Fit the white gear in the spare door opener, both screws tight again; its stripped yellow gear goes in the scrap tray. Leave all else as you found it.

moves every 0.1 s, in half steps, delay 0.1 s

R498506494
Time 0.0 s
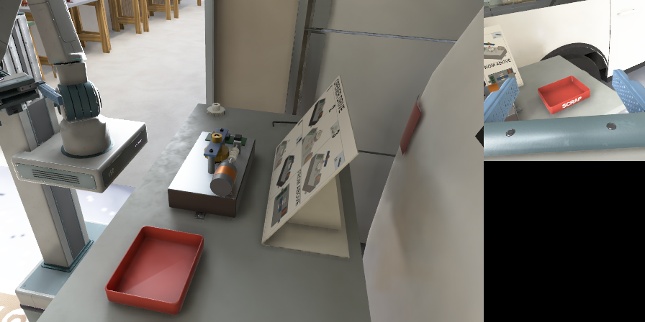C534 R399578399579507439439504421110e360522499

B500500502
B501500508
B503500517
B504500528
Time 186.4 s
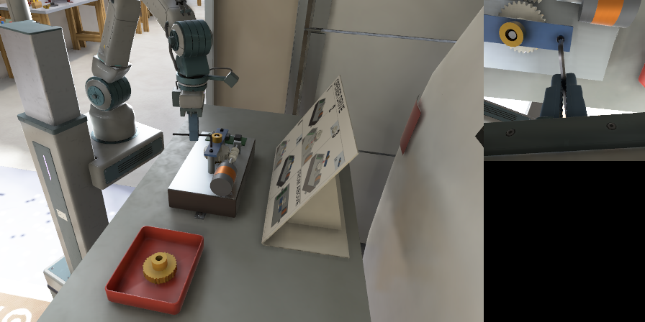C534 R476606427500600500504500400004e425528494

hold
R499496498500492500500
R504488499500480500500
R509482502500456500500
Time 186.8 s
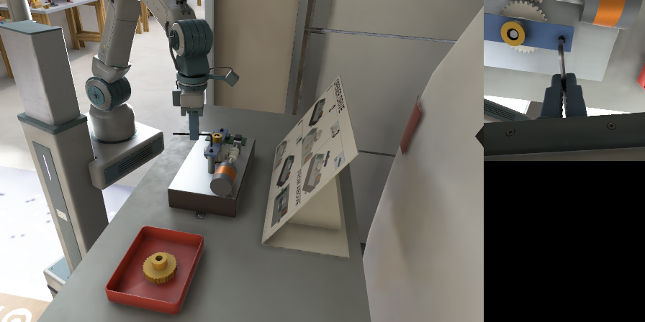C534 R476605427500600500508500400004e425528494

R516484506500428500500
R524488510500406500500
R529492512502398499500
R532496517502396501500e494498502
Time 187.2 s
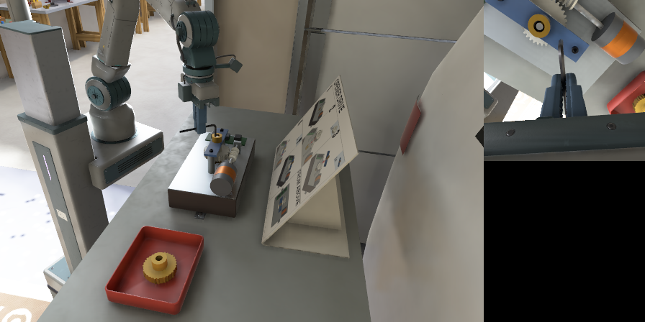C534 R480602429500600499558500418004e424528494

R536500523500394500500
R540502528500394500500
R541504532502396499500
R542506535502396501500
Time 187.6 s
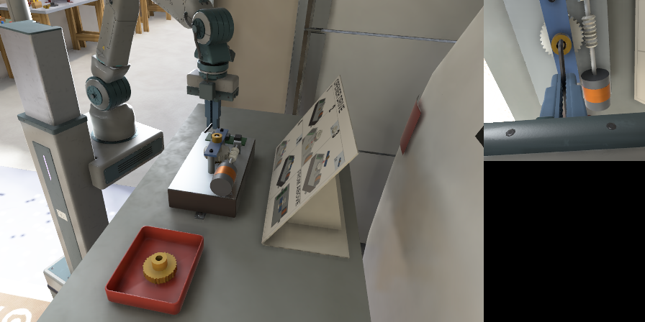C534 R487601435500600500598500480004e424528493

R541508540500394500500
R542512548500396500500
R539518553500400500500
R531518547500414500500
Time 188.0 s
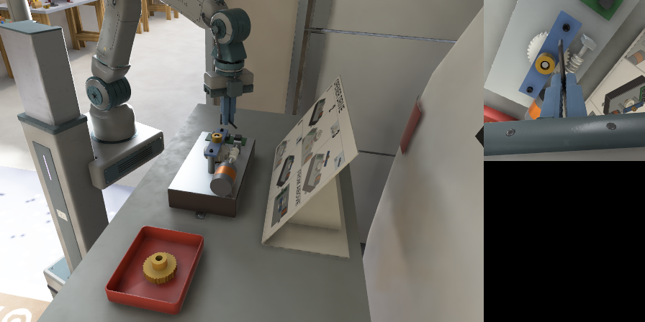C534 R496603444500600500586500552004e425528493

R524514537502436499500
R513508521502460499500
R504506507
R500504500500496500500
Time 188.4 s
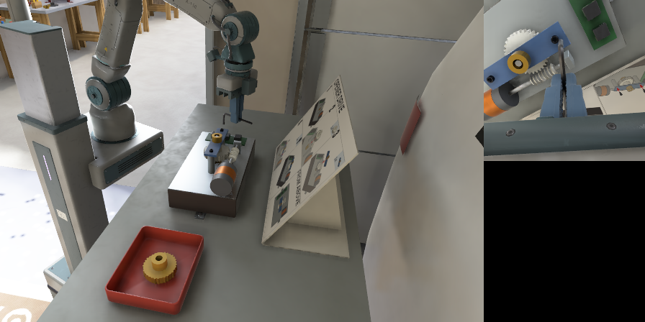C534 R500605451500600500558500582004e426528494

hold
hold
R495506491500496500500
R492510488500494500500
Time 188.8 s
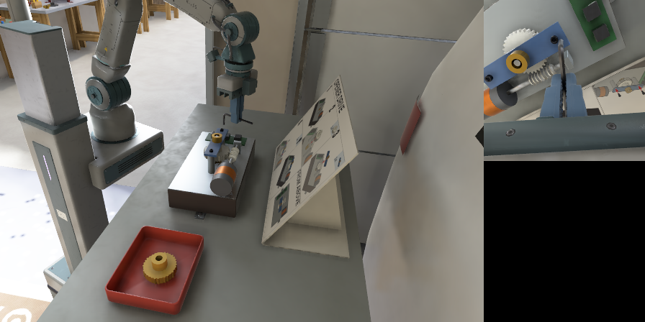C534 R500606451500600500557500582004e426528495

R493512490500494500500
R496512493
hold
hold
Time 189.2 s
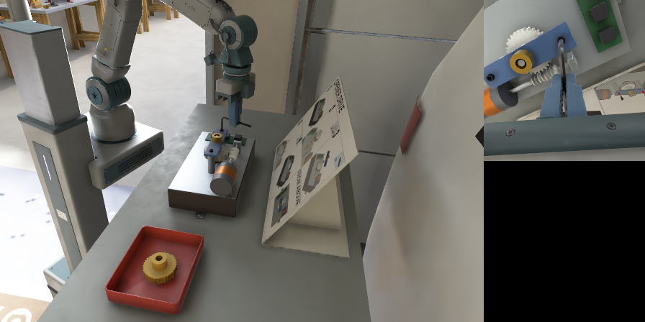C534 R499608450500600500554500584004e426529494

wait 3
R500504500
hold
R500506500
R499508498
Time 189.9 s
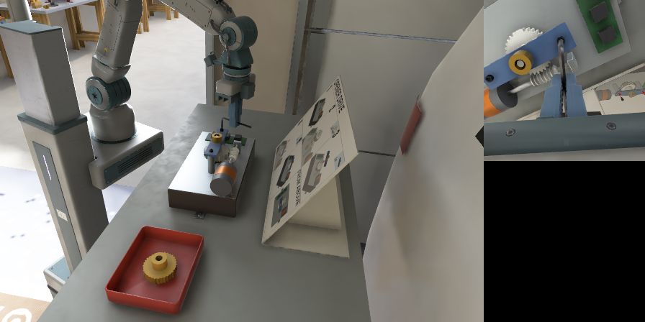C534 R499608450500600500554500584004e426529494

R499510496
hold
hold
R498502499
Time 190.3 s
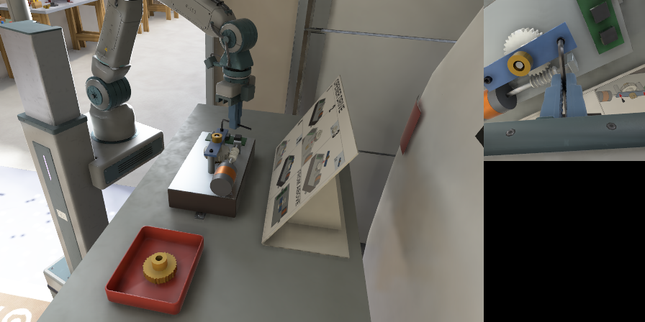C534 R499609450500600500554500584004e426529494

hold
hold
R496502495500510500500
R493502492501524502500
